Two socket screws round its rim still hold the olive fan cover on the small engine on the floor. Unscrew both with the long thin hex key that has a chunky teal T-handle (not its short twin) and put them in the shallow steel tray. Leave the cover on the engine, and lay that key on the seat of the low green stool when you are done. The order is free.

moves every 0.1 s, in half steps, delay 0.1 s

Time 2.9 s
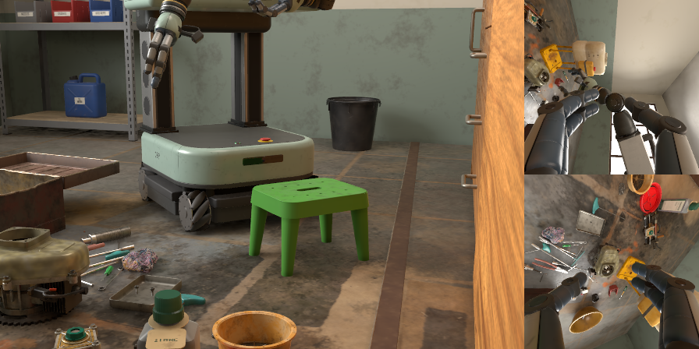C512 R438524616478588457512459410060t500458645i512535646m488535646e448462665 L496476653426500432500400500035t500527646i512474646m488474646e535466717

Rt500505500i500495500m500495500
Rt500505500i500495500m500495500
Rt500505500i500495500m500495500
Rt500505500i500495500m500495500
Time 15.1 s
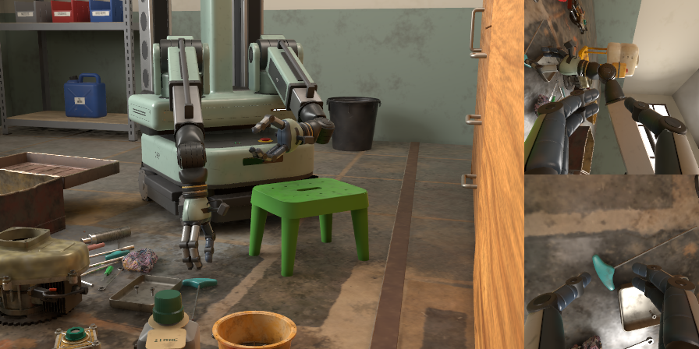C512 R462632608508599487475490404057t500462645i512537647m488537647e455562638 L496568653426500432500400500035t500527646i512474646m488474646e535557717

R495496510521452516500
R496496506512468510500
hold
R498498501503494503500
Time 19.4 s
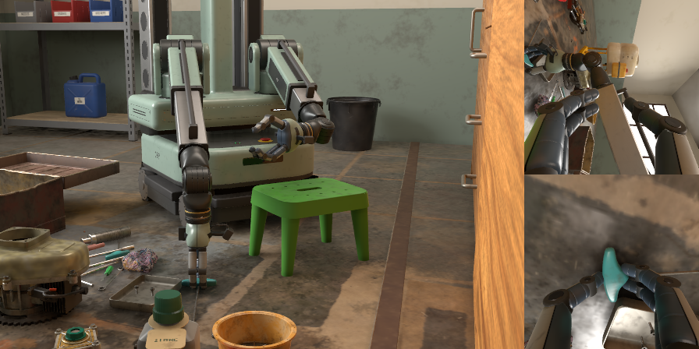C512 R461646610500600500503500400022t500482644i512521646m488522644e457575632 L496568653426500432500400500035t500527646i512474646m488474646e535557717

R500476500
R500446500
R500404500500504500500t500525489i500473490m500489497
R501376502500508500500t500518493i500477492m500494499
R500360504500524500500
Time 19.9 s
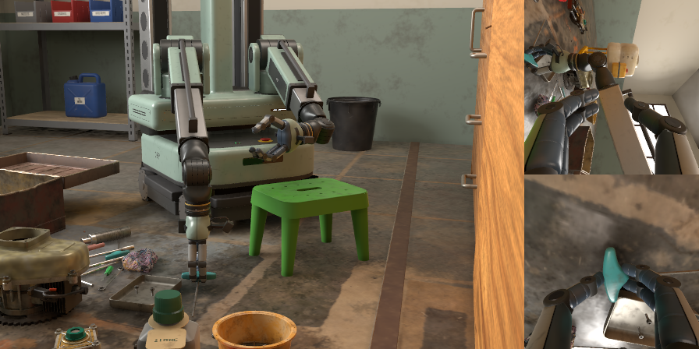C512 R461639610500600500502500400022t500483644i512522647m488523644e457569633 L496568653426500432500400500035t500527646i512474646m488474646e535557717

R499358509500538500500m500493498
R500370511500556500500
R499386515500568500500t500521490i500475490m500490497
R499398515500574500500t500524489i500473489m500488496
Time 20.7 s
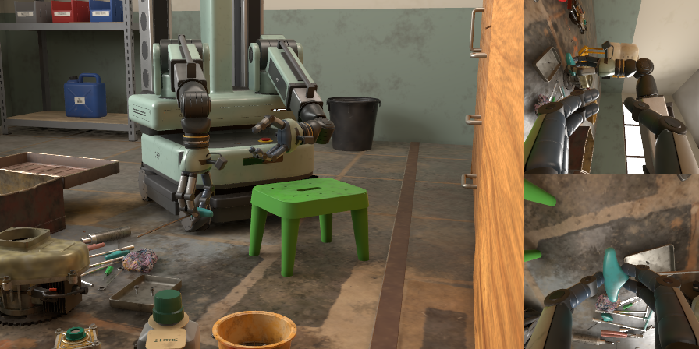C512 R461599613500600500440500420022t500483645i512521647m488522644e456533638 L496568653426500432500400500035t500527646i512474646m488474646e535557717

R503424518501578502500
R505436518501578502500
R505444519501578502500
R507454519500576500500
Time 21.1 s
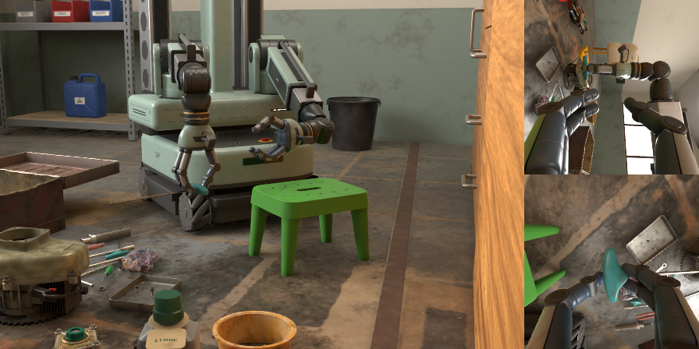C512 R461588616500600500414500449022t500483645i512521647m488522644e457525641 L496568653426500432500400500035t500527646i512474646m488474646e535557717

R508460521500576500500
R510464520500578500500
R510466520500578500500
R510466520500578500500
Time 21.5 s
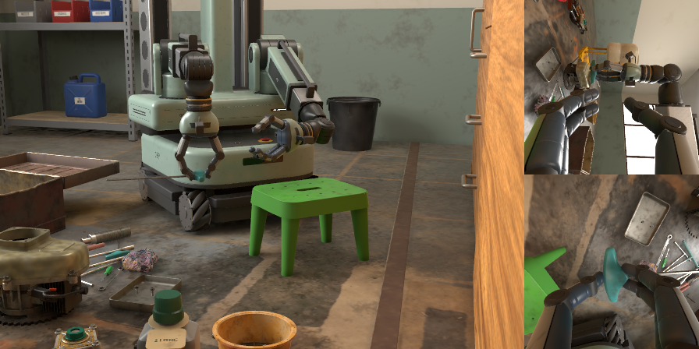C512 R462581619500600500400500490022t500483645i512521647m488522644e458519644 L496568653426500432500400500035t500527646i512474646m488474646e535557717

R509466522500576500500
R509466522500578500500
R508464521500576500500
R509468518500572500500
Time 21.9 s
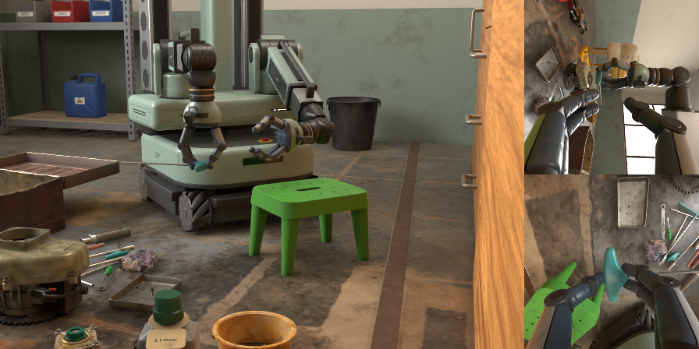C512 R464575623500600500408500539022t500483645i512521647m488522644e459514648 L496568653426500432500400500035t500527646i512474646m488474646e535557717

R508472516502564499500
R507476512502552499500
R504482511500538500500
R503488507500524500500t500523489i500472488m500488495
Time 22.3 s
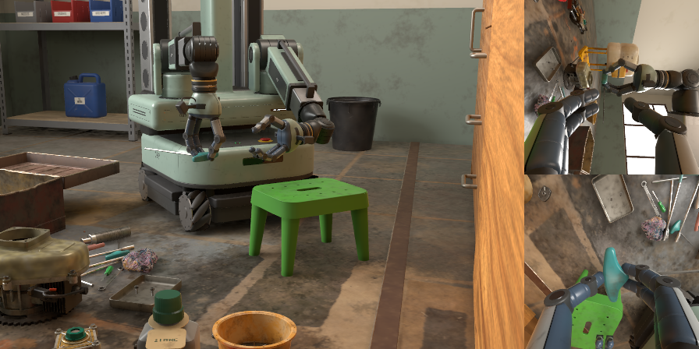C512 R465571626500600500427500568022t500483645i512521647m488522644e460511650 L496568653426500432500400500035t500527646i512474646m488474646e535557717

Rt500517493i500477491m500493497
Rm500493498
hold
hold
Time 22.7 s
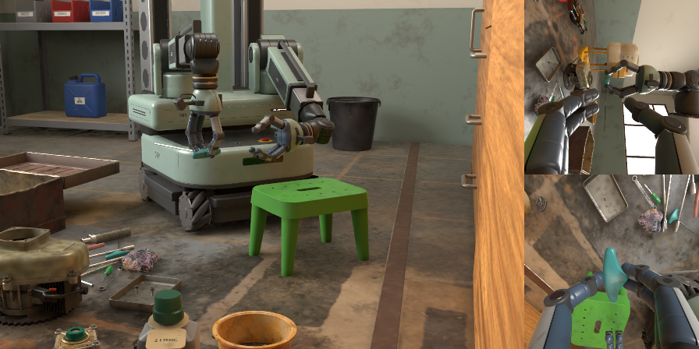C512 R465570626500600500432500574022t500482645i512521647m488523644e460510651 L496568653426500432500400500035t500527646i512474646m488474646e535557717

L486502491
L469506475
L447514458500498500500
L432518447
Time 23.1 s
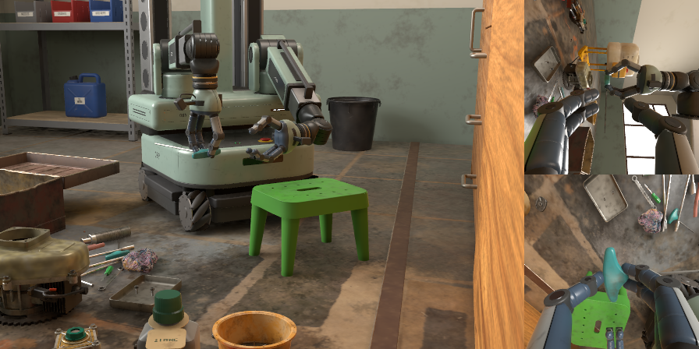C512 R465570626500600500432500574022t500482645i512521647m488523644e460510651 L493568651426500432500400500035t500527646i512474646m488474646e533558715

L423518438500496500500
L419516435
L424510437
L433506442
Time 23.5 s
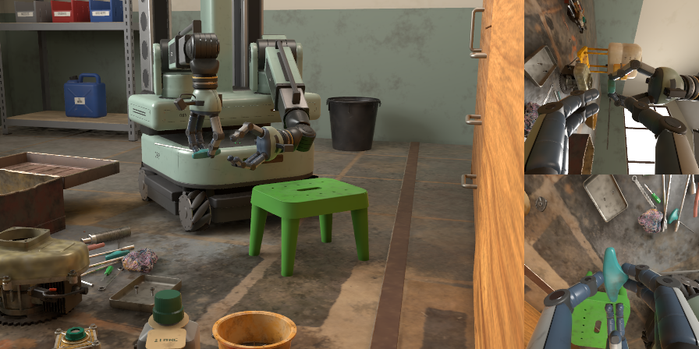C512 R465570626500600500432500574022t500482645i512521647m488523644e460510651 L479572639427500431500400500035t500527646i512474646m488474646e521561704

L447502452
L460500464
L477498479
hold
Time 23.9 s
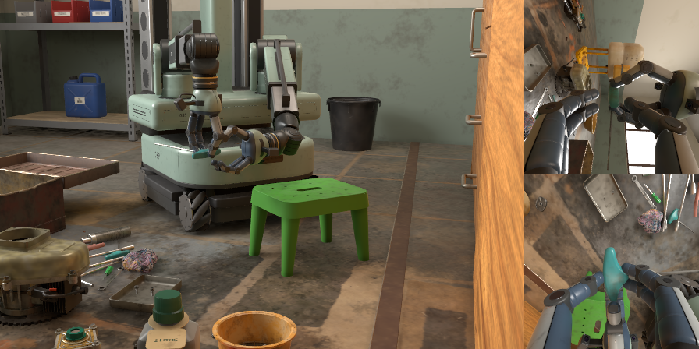C512 R465570626500600500432500574022t500482645i512521647m488523644e460510651 L472572633428500431500400500035t500527646i512474646m488474646e515562698

hold
hold
Rt500517494
hold
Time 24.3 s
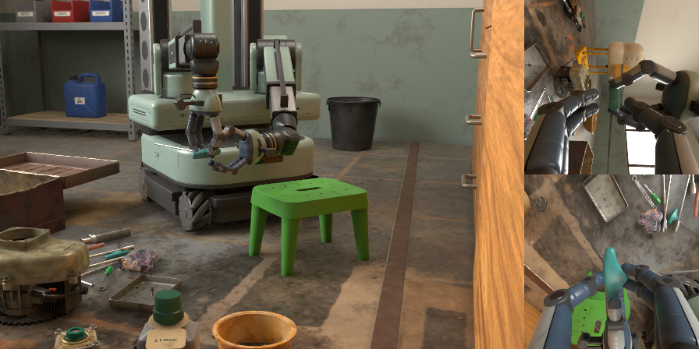C512 R465570626500600500432500574022t500482645i512521647m488523644e460510651 L471572632428500431500400500035t500527646i512474646m488474646e515562697

L502498499t500497499i500501500m500501500
L502496499t500489497i500507498m500507498
L502494499t500496499i500503500m500503500
Lt500489497i500509498m500509498
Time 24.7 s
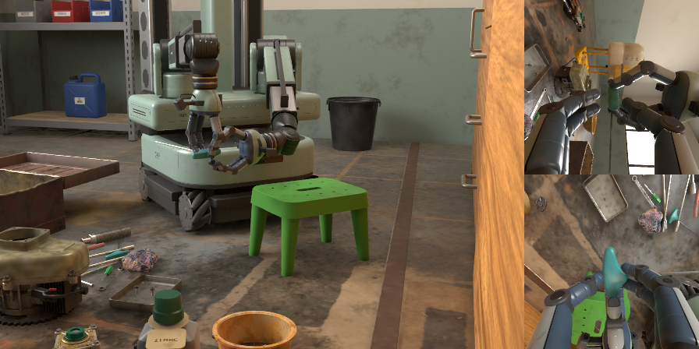C512 R465570626500600500432500574022t500482646i512521647m488522644e460510651 L471572632428500431500400500024t500520644i512478645m488478645e515562697

Lt500504501i500499501m500499501
Lt500505502
hold
hold
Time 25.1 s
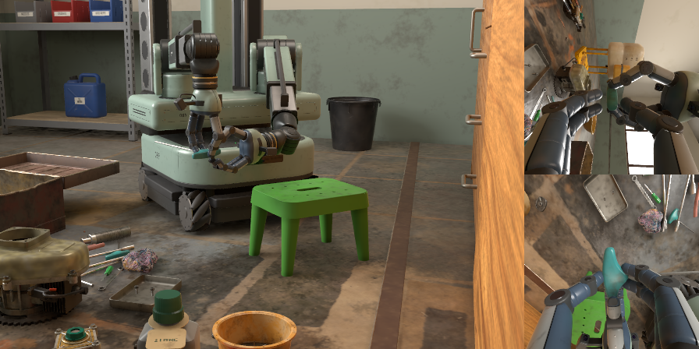C512 R465570626500600500432500574022t500482646i512521647m488522644e460510651 L472572632428500431500400500027t500522645i512479646m488479646e515562697

Lt500496500i500504500m500504500
Lt500495500
Lt500495500i500504500m500504500
Lt500495500i500504500m500504500
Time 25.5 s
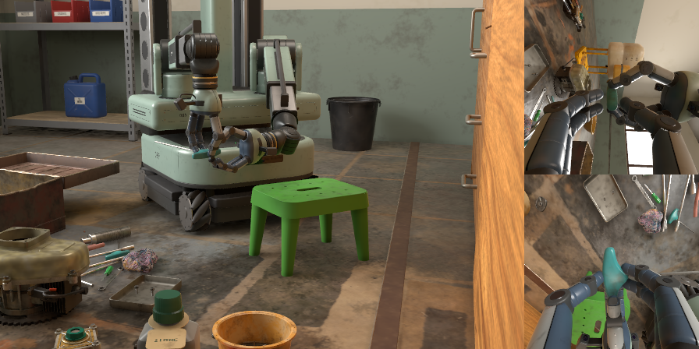C512 R465570626500600500432500574022t500482646i512521647m488522644e460510651 L471572632428500431500400500021t500520645i512481646m488481646e515562697

Lt500495500i500504500m500504500
Lt500495500i500504500m500504500
Lt500495500i500504500m500504500
Lt500501500i500504500m500504500
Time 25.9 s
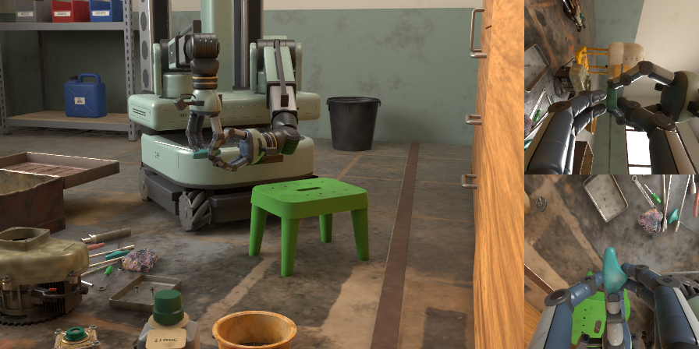C512 R465570626500600500432500574022t500482646i512521646m488522644e460510651 L472572632428500431500400500011t500514646i512486646m488486646e515562697

Li500504500m500504500
Li500499500m500504500
Lm500504500
Lt500499500m500504500
Lt500495498i500504499m500503499
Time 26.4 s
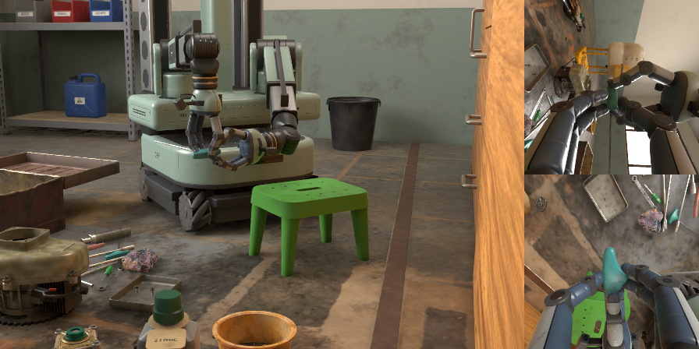C512 R465570626500600500432500574022t500482646i512521646m488522644e460510651 L472572632428500431500400500011t500516646i512486647m488490647e515562697

R500498500 Lt500487494i500510496m500508496
Lt500485494i500512496m500510495
Lt500486494m500511495
L502498499t500484492i500513495m500512494
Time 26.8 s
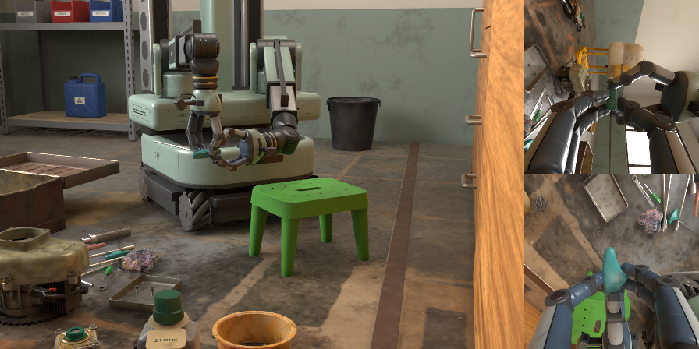C512 R465570626500600500432500574022t500482646i512521646m488522644e460510651 L471572632428500431500400500006t500513645i512489646m488492646e515562697

Lt500481491i500515494m500515493
hold
hold
hold
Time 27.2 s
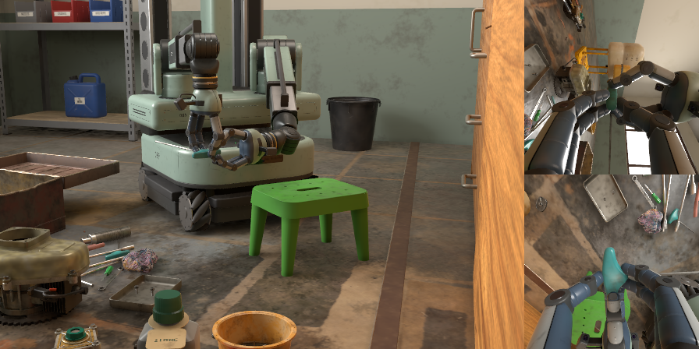C512 R466570626500600500432500574022t500482646i512521646m488522644e460510651 L471572632428500431500400500005t500513645i512489646m488492646e515562697

hold
L502498499
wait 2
Rt500509497i500488496m500496499 Lt500481490i500516493m500516492
Rt500501500i500500501m500501500 Lt500478488i500518491m500518490
Rt500498500i500502500m500502500 Lt500475486i500520490m500520489
Rt500496500i500504500m500504500 Lt500481490i500516492m500517491
Rt500487499i500510499m500512501 L500496500t500483491i500515493m500515492
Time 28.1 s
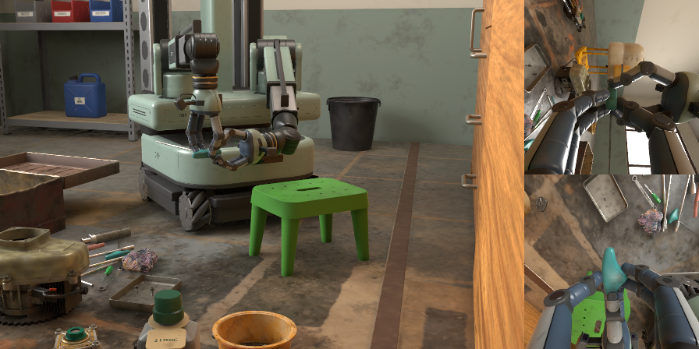C512 R465570626500600500432500574026t500479646i512522647m488523644e460510651 L472572632428501431500400500005t500512644i512489646m488491646e515562697

Rt500481499i500514500m500517502 Lt500483492
Rt500486499i500511500m500511502
Rt500494500m500503501
hold
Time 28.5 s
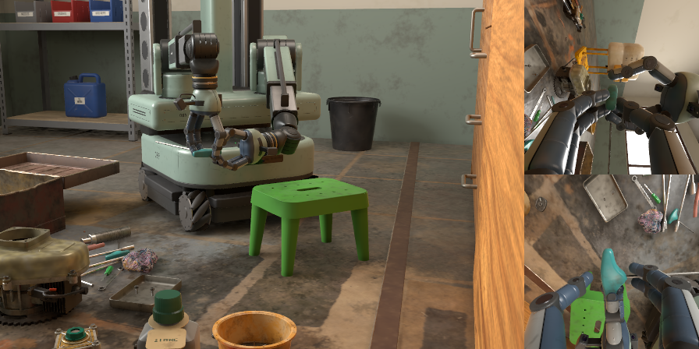C512 R465570626500600500432500574056t500463646i512534647m488537646e460510651 L472572632428500431500400500005t500512644i512489646m488492646e515562697

Rt500501500
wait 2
R497478499t500488500i500513500m500512500
R493458494t500477500i500524500m500524500
R474440482t500466500i500534500m500534500
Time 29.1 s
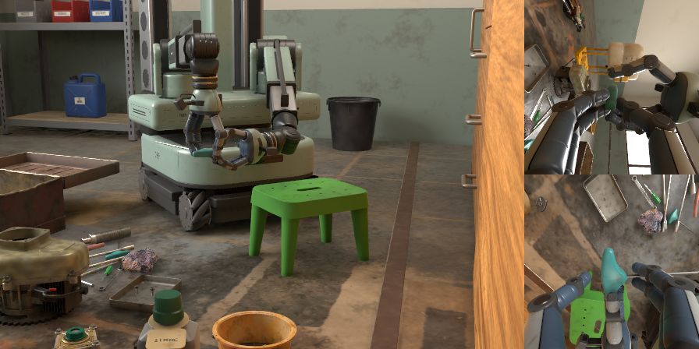C512 R465569626500600500432500574061t500460646i512538647m488538647e460510651 L472572632428500431500400500005t500512644i512489646m488492646e515562697

R453436467t500475500i500522500m500522500 L503498503
R429454450i500514499m500514499 L519496516
R417476440t500493499i500507499m500506499 L539492534
R410496432 L565486557497498497500
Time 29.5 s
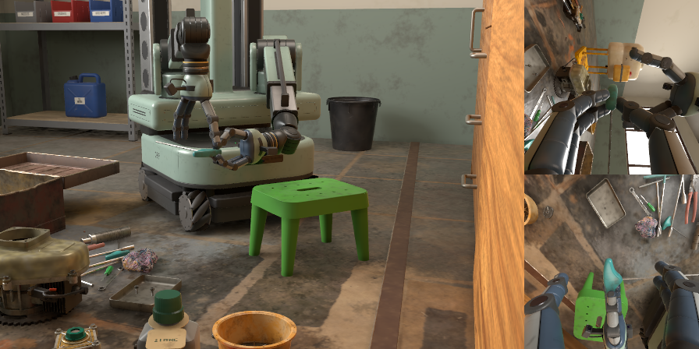C512 R459560622500600500432500573125t500427646i512570647m488570647e455502646 L472572633428500431500400500005t500512644i512489646m488492646e515561698

R410510432499498503500t500499500i500502500m500502500 L587480571493498492500
R418534437495492504500t500501500 L605470573487496483500
R430558446493486505500 L615462565482494475500t500482491i500517492m500516492
R450584459491480505500 L616454550476492464500t500479489i500519490m500518490
